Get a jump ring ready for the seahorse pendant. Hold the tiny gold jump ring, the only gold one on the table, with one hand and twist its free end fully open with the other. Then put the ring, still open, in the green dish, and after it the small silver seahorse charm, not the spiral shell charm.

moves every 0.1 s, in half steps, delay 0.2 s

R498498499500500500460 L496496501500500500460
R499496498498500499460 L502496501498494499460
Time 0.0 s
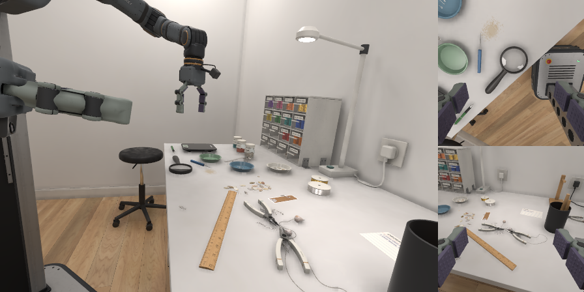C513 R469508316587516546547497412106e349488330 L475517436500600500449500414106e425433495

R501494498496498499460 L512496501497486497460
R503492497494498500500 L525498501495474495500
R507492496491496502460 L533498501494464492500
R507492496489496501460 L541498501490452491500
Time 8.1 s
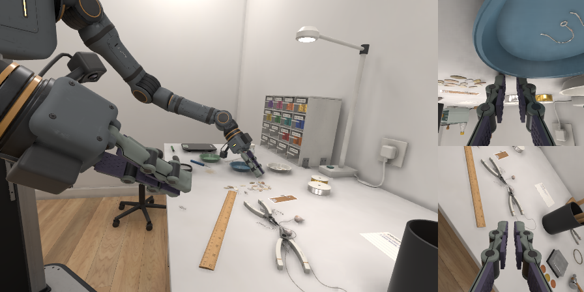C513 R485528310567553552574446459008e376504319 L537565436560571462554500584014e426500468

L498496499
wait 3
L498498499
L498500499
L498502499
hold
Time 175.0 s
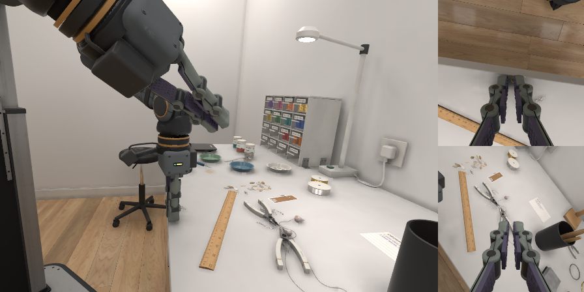C513 R496509319561555556579455458006e388457318 L476565359501600500459500591008e417474403

hold
hold
hold
L496502501498508499500
L496502499498516499500
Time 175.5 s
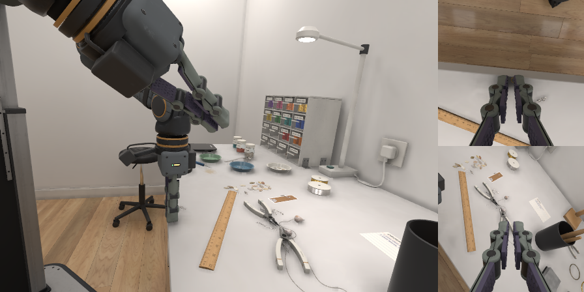C513 R496508319561555556579455458006e388457318 L476565358501600501463500593008e416474403

L494502498500524500500
L494502498500526500500
L494502498500528500500
L494502498500526500500
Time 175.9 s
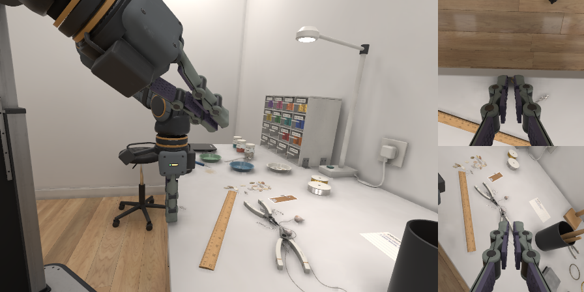C513 R496508319561555556579455458006e388457318 L475565358501600500473500596008e416474403

L494502498499526502500
L494502498498522501500
L494502498498514499500
hold
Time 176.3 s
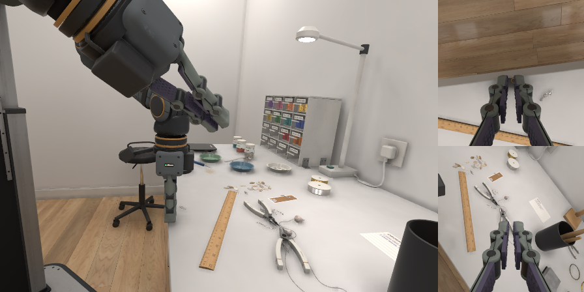C513 R496508319561555556579455458006e388457318 L475565357501600500489500599008e416474403

L496502499500502500500
hold
hold
L496502501
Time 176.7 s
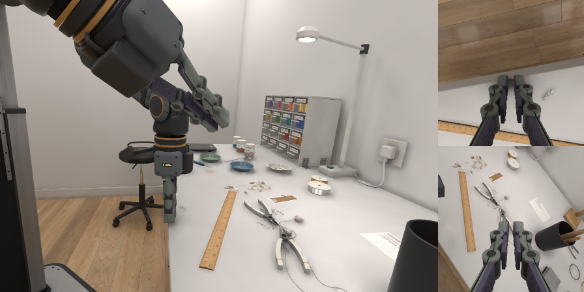C513 R496508319561555556579455458006e388457318 L475565357501600500494500600008e416474403

hold
L494502498
hold
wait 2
L496500501499496502500
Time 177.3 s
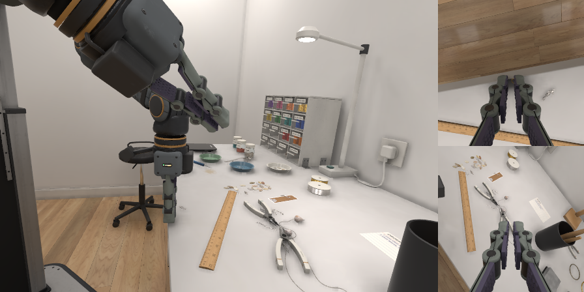C513 R496508319561555556579455458006e388457318 L475565357501600500494500600008e416474403

L496500501500492500500
hold
hold
hold
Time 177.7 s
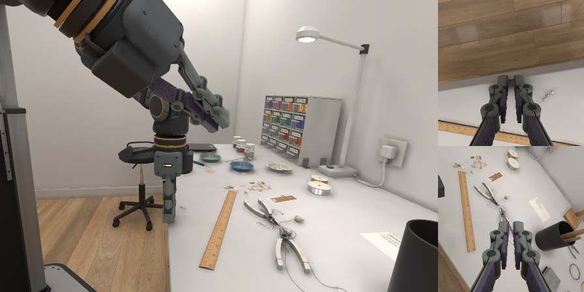C513 R496509318561555556579455458006e388457318 L475565357501600500491500600008e416474402

hold
L497500503
L497498503
hold
L498496501
L498492501
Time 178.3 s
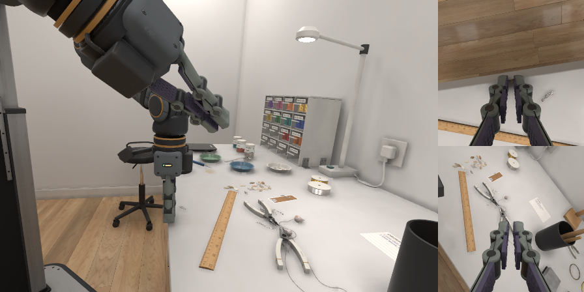C513 R496509318561555556579455458006e388457318 L474565357501600500490500600008e415474403

L497490503
L498488506
L498490506
L498494506
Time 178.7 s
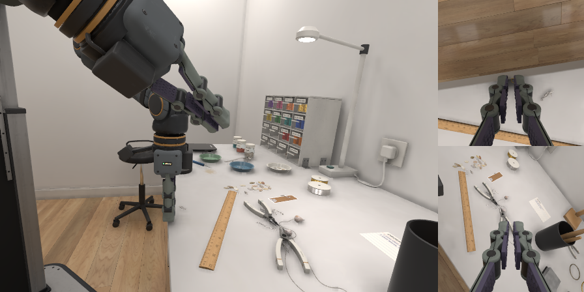C513 R496509319561555556579455458006e388457318 L474565357501600500490500600008e415475403

hold
L497498503
hold
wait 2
L498486501499494504504
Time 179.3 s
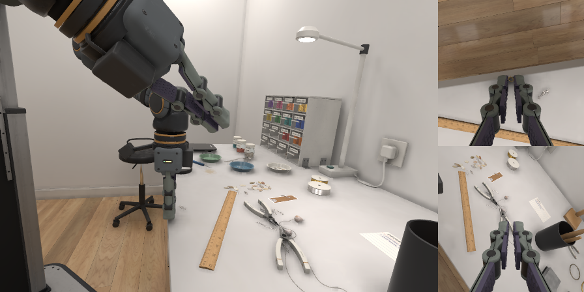C513 R496509319561555556579455458006e388457318 L474564358501600500490500600008e414475404

L498476501496484507500
L498474501493470510500
L496480501491460510500
L496482501486450513500
L494484500484442514500
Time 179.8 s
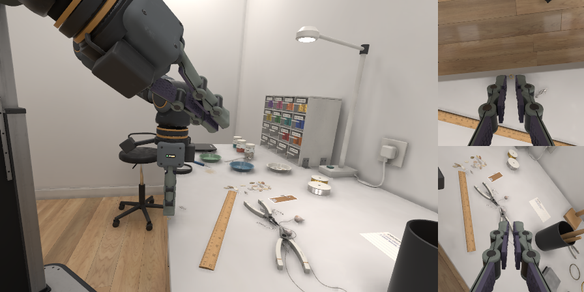C513 R496509318561555556579455458006e388457318 L474561358498600498481502598012e414476405

L492486500481438516500
L487488501481438517500
L487490501478438519500
L485492500478440519500
